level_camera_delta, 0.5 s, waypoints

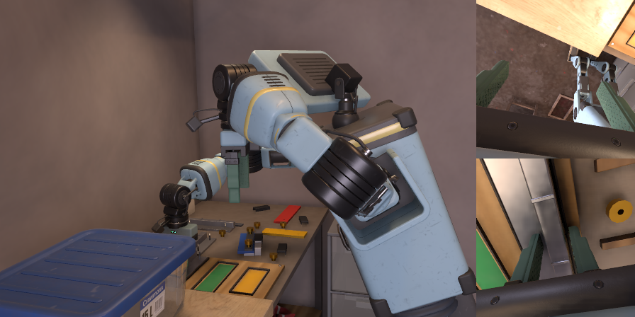R -195 554 1364, -1 100 0, -94 -1 33, 33. L -5 224 926, 0 100 -1, 16 1 99, 110. Base. Camera 589, -1 17 98, 100 3 0

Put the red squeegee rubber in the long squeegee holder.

R523449535500523500538
